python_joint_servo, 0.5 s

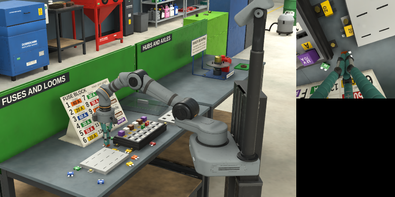R joints 45 -12 60 65 -18 64 -40, 572 -369 840, 0 0 -100, 17 99 0, 2. Torso joints 751. Base. Camera 426 1730 1875, -4 -94 -35, -100 4 0
arm.servo_j([0.781, -0.210, 1.053, 1.134, -0.308, 1.119, -0.707])
arm.gripper.move(0.002)
torso.move(0.751)
base.move(0.000, 0.000, 0.000)

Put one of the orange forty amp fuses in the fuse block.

arm.servo_j([0.803, -0.230, 1.005, 1.115, -0.322, 1.188, -1.006])
arm.gripper.move(0.045)
